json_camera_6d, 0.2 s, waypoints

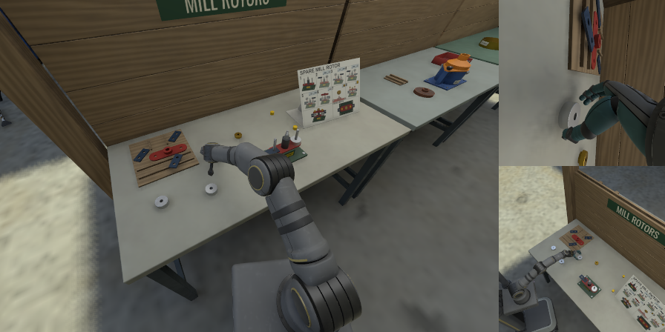R -168 -51 900, 32 14 94, -85 -40 35, 60, tips 12 3 104, 18 76 105, 4 76 106. Base. Head -6 49. Camera 670, 0 -66 -75
{"arm": {"position": [-0.168, -0.051, 0.900], "rotation": [-0.421, 0.907, 0.004, -0.849, -0.396, 0.349], "gripper": 0.060, "thumb": [0.012, 0.003, 0.104], "index": [0.018, 0.076, 0.105], "middle": [0.004, 0.076, 0.106]}, "base": [0.000, 0.000, 0.000], "head": [-0.098, 0.850]}

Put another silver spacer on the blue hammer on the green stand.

{"arm": {"position": [-0.164, -0.049, 0.912], "rotation": [-0.420, 0.907, 0.005, -0.850, -0.395, 0.349], "gripper": 0.060, "thumb": [0.012, 0.003, 0.104], "index": [0.018, 0.076, 0.105], "middle": [0.004, 0.076, 0.106]}, "base": [0.000, 0.000, 0.000], "head": [-0.101, 0.849]}
